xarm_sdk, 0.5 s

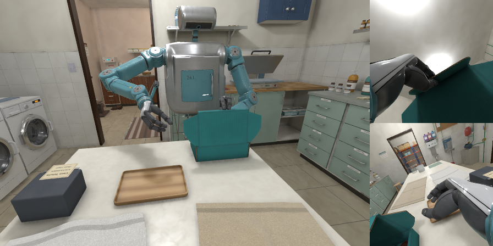R 577 -208 164, 45 76 -47, 86 -51 0, 29, tips 15 24 124, 21 69 125, 4 69 125. L 539 29 193, 96 -28 -1, -1 0 -100, 0, tips 14 -40 124, 21 -52 126, 2 -54 125. Base. Camera 1155 -210 384, -93 11 -35, 13 99 -2
right.set_servo_cartesian([577.1, -208.4, 164.1, 179.9, -62.1, 59.5])
right.set_gripper_position(261)
right.move_thumb(15.2, 24.4, 124.4)
right.move_index(20.8, 68.7, 125.2)
right.move_middle(4.0, 69.0, 125.2)
left.set_servo_cartesian([538.5, 29.4, 193.1, -90.7, -0.1, -106.0])
left.set_gripper_position(0)
left.move_thumb(14.4, -40.4, 124.0)
left.move_index(20.6, -52.4, 125.7)
left.move_middle(2.0, -54.4, 125.5)
base.move(0.0, 0.0, 0.0)

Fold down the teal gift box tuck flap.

right.set_servo_cartesian([578.4, -208.5, 163.6, 180.0, -62.0, 59.4])
right.set_gripper_position(260)
right.move_thumb(15.2, 23.8, 124.4)
right.move_index(21.6, 68.7, 125.3)
right.move_middle(4.0, 68.6, 125.1)
left.set_servo_cartesian([541.3, 30.3, 205.7, -93.3, -0.9, -105.8])
left.set_gripper_position(47)
left.move_thumb(14.5, -36.5, 124.0)
left.move_index(21.6, -56.7, 125.4)
left.move_middle(1.9, -58.6, 125.0)
base.move(0.1, 0.0, 0.0)
